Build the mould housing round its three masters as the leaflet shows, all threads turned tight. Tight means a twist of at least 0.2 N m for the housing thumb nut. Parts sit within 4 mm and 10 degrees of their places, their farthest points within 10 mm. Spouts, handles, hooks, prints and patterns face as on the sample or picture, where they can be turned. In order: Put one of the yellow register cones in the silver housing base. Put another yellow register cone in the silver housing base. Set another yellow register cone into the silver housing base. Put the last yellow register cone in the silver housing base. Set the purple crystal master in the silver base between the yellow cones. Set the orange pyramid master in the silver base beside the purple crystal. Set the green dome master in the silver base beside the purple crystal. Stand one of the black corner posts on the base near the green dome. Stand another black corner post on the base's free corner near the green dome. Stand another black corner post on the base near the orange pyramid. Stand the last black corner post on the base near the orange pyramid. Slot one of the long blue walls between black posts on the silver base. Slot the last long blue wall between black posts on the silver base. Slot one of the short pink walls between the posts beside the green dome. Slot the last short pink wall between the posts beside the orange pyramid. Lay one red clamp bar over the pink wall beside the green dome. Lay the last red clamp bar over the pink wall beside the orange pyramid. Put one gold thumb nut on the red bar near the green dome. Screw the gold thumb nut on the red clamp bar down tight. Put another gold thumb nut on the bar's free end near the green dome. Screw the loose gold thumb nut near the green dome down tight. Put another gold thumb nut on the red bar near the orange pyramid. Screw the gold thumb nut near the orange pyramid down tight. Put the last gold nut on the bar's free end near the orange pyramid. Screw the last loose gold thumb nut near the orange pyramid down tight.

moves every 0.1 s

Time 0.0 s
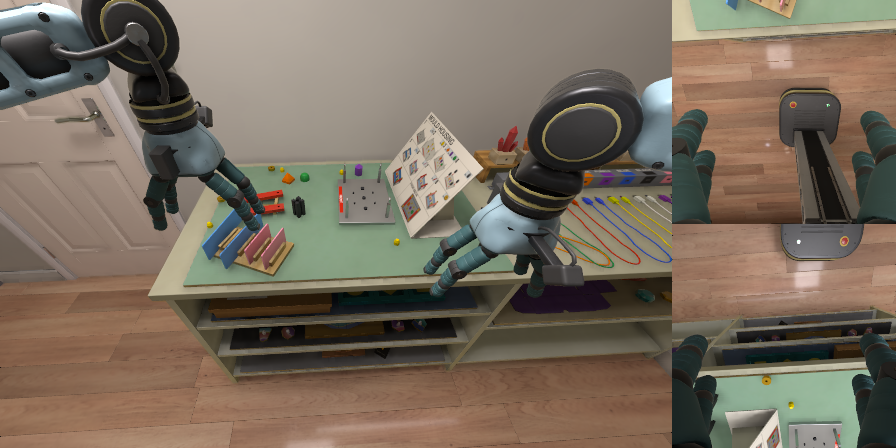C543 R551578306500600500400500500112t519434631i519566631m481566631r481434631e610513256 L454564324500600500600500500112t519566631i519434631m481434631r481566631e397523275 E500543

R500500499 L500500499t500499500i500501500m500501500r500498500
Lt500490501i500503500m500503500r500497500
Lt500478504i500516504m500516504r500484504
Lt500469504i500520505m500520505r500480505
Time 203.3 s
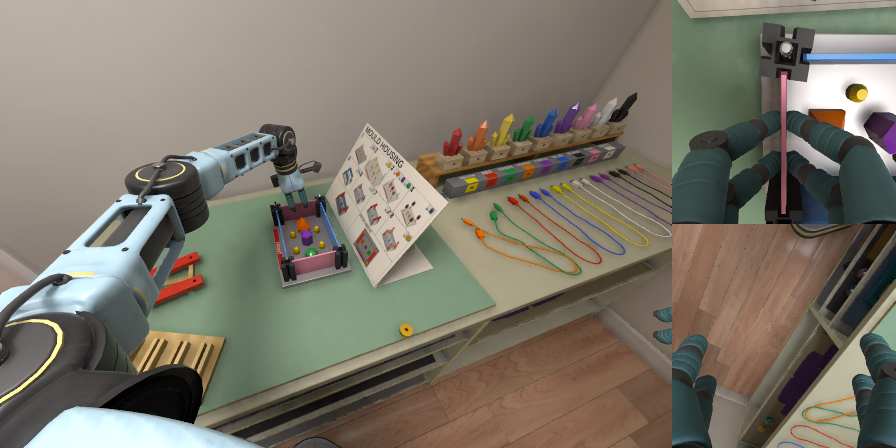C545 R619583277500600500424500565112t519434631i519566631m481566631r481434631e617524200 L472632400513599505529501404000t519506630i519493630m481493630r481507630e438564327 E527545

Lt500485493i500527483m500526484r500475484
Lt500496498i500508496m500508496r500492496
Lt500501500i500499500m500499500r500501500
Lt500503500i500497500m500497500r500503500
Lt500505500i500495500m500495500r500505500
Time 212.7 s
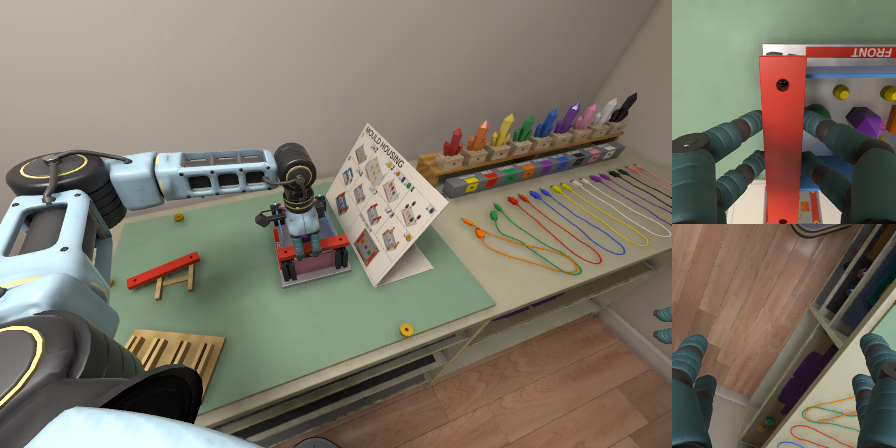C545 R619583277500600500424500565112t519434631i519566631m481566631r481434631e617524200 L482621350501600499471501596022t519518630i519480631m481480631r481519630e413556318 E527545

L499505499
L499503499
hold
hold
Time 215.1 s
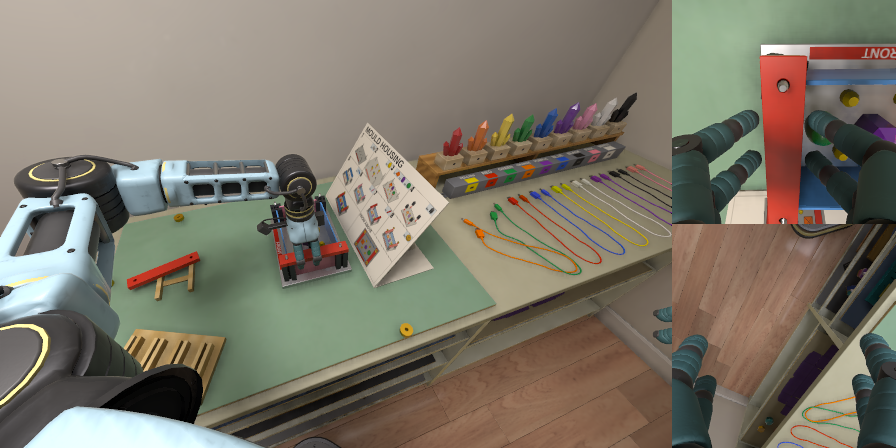C545 R619583277500600500424500565112t519434631i519566631m481566631r481434631e617524200 L482627350501600498472502596037t519526631i519473631m481473631r481526631e413558318 E527545

L499498500
L498489499
L495478499501499500500
L481469498501498500500
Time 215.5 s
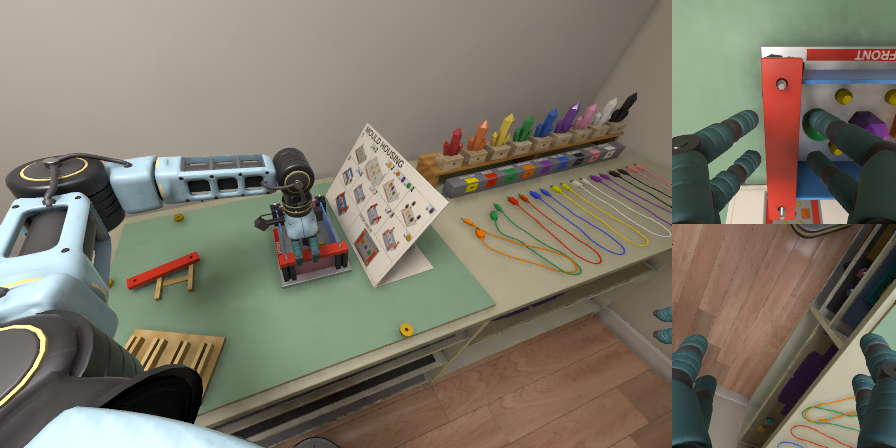C545 R619583277500600500424500565112t519434631i519566631m481566631r481434631e617524200 L481622350501600499471501596038t519527631i519473631m481473631r481527631e412557318 E527545

L464466498500496500500
L449470498500495500500
L441477498500495501500
L438484498500496501500
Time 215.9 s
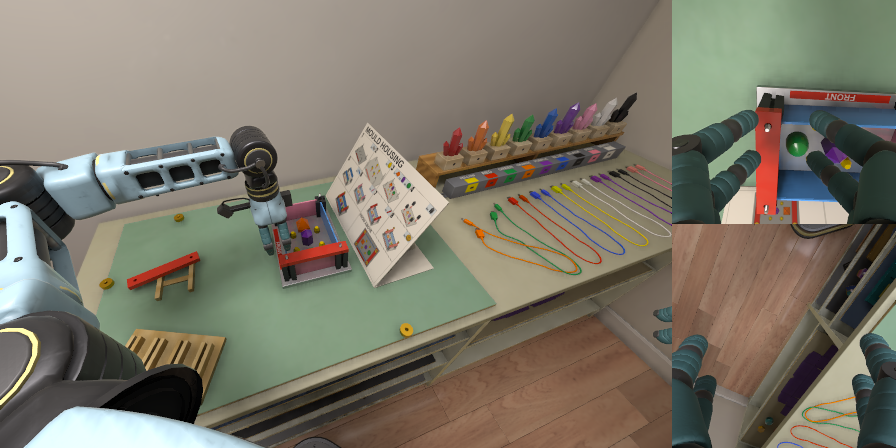C545 R619583277500600500424500565112t519434631i519566631m481566631r481434631e617524200 L467613350502600500466501594038t519527631i519473631m481473631r481527631e401554308 E527545

L436490498500496501500
L436494498500495501500
L435497497500495501500
L436499497500495501500
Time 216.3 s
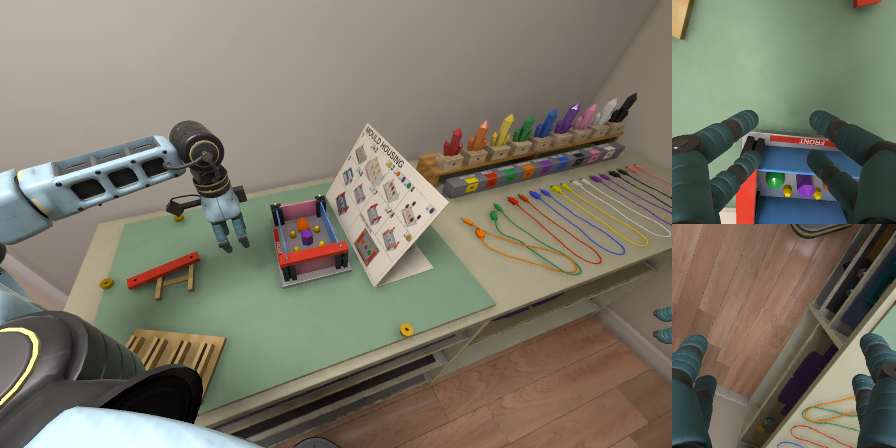C545 R619583277500600500424500565112t519434631i519566631m481566631r481434631e617524200 L441610349501600500461500592038t519527631i519473631m481473631r481527631e390554294 E527545

L436501497500495501500
Re500499502 L436504497500495501500e486503467
L436507498500495501500e489504469
L437510498500496501500e492504474
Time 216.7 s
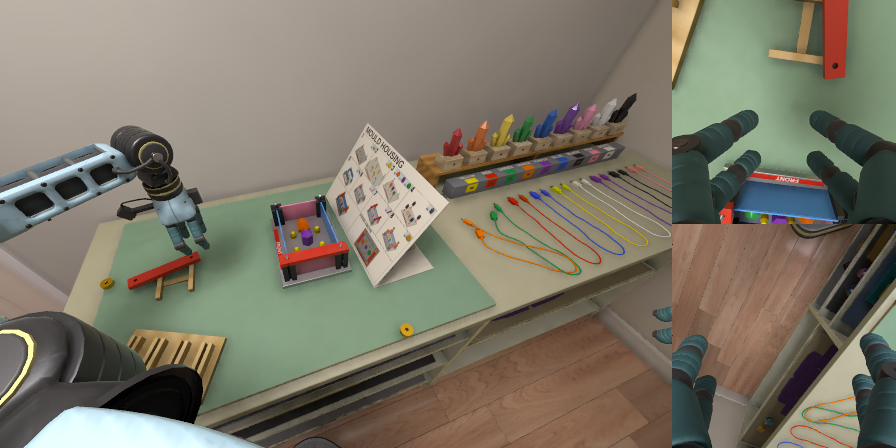C545 R619583277500600500424500565112t519434631i519566631m481566631r481434631e617524201 L419612349501600500455500589038t519527631i519473631m481473631r481527631e385555281 E527545

L437513498500495501500e494502478
L439518497500495501500e495500480
L441523497500495501500e497500485
L446531498500496501500e499501493
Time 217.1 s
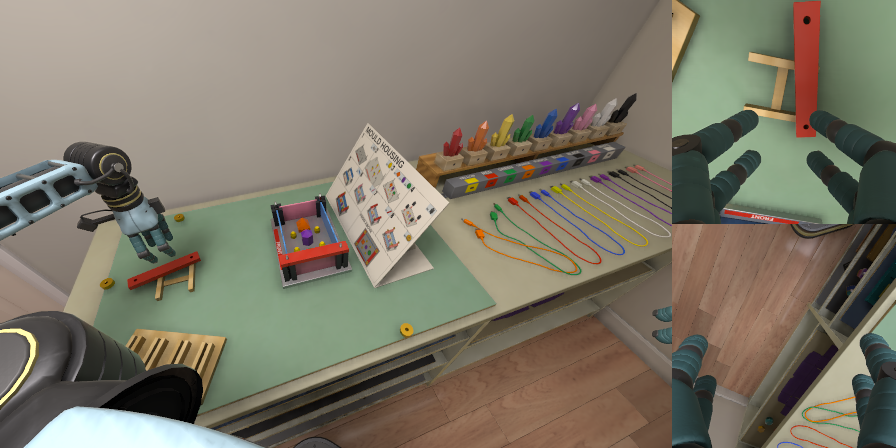C545 R619583277500600500424500565112t519434631i519566631m481566631r481434631e617524201 L399618348501600500450501587038t519527631i519473631m481473631r481527631e383556274 E527545

L453536499501496501500e500503499
L467537499501496501500
L481532498501497502500
L492520499
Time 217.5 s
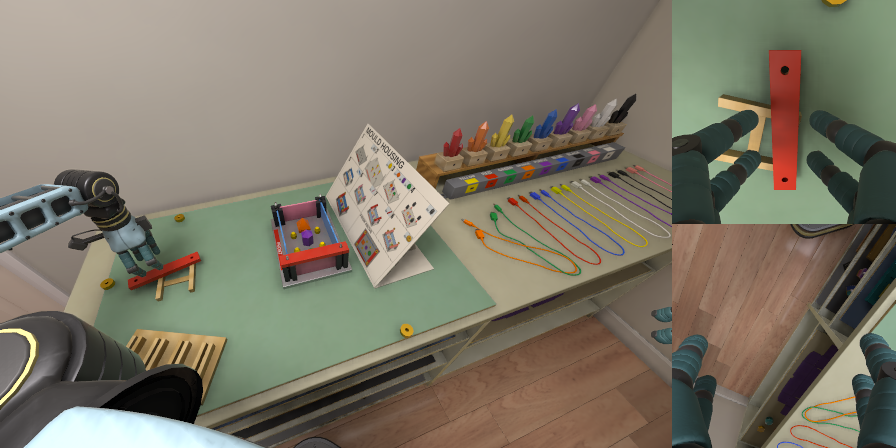C545 R619583277500600500424500565112t519434631i519566631m481566631r481434631e618524201 L386632348501600500446500584038t519527631i519473631m481473631r481527631e383557274 E527545

L498509499501499501500
hold
hold
hold
